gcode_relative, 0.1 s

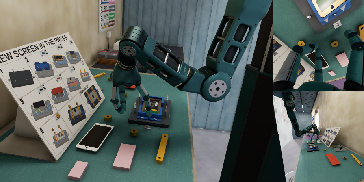R 382 -140 66, 0 0 -100, 6 100 0, 52, tips 0 -10 152, 71 41 153, -9 5 153. Base. Camera 599 518 408, -34 -87 -37, -94 34 5

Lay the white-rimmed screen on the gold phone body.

G91 G1 X26.3 Y4.7 Z-0.8 A-0.1 B0.2 C-0.2 S51.2
